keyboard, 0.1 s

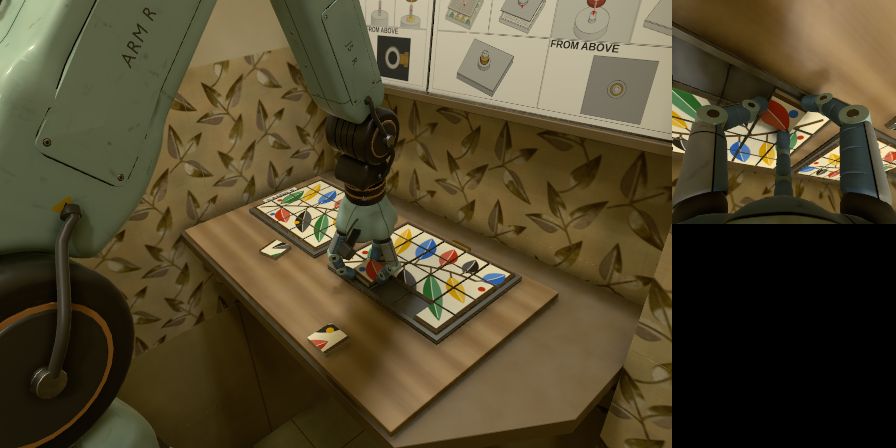R 13 452 607, -1 99 14, -62 -12 78, 45, tips 0 -29 146, 27 15 146, -28 15 146. Base. Camera 1294, -5 51 86, 100 9 0

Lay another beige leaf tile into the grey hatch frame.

> f1 x15
